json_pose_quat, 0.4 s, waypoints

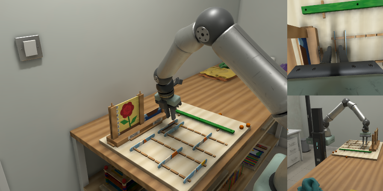R -87 -548 72, -28 0 -96, -2 100 0, 20. Base. Camera 667 26 593, -65 -64 -40, -70 72 -2
{"arm": {"position": [-0.087, -0.548, 0.072], "rotation": [0.140, 0.009, -0.990, 0.001], "gripper": 0.020}, "base": [0.000, 0.000, 0.000]}

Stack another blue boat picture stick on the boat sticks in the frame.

{"arm": {"position": [-0.088, -0.549, 0.038], "rotation": [0.140, 0.009, -0.990, 0.000]}}
